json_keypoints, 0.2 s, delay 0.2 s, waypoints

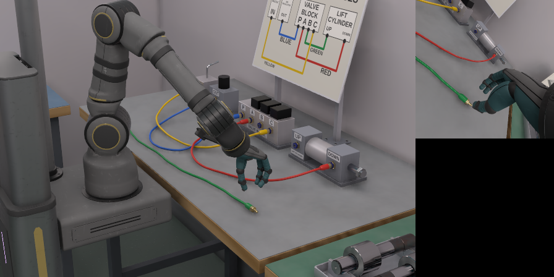R 307 -248 934, 1 0 -100, 100 3 1, 28, tips 12 19 105, 20 59 105, 5 59 105. Base. Camera -464 -1398 1617, 46 80 -38, 87 -50 -1
{"arm": {"points": [306.0, -248.7, 1054.2, 282.8, -249.2, 934.1, 330.3, -247.7, 934.3], "thumb": [12.3, 19.3, 104.9], "index": [19.9, 59.5, 105.0], "middle": [5.5, 59.5, 105.4]}, "base": [0.0, 0.0, 0.000]}

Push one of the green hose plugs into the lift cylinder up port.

{"arm": {"points": [308.3, -235.0, 1021.6, 285.1, -235.8, 901.4, 333.1, -233.8, 901.7], "thumb": [12.1, 19.2, 103.9], "index": [19.7, 59.7, 105.1], "middle": [5.6, 60.4, 104.8]}, "base": [0.0, -0.8, 0.000]}
